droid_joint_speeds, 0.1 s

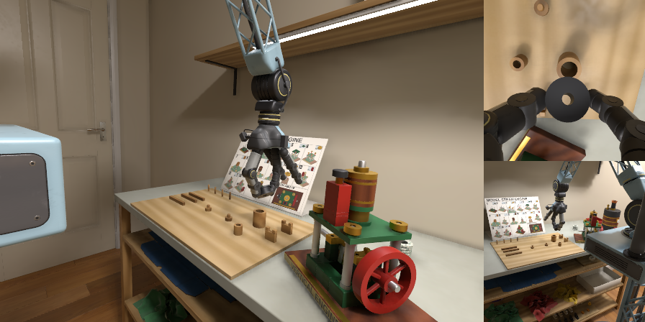R joints -8 34 -5 114 7 33 2, 653 35 928, -1 1 -100, 100 -8 -1, 39, tips 0 -30 175, 30 126 156, 0 33 183, -30 126 156. Torso joints 546. Camera 132 -349 1096, 73 66 -15, 68 -74 5

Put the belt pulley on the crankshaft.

[-0.48, 0.24, -0.47, -0.31, -0.92, 0.53, 1.35, 0.84, 0.000, 0.000, 0.000, 0.000, 0.000, 0.000, 0.000, 0.000, 0.000, 0.000, 0.000, 0.000, -0.003]
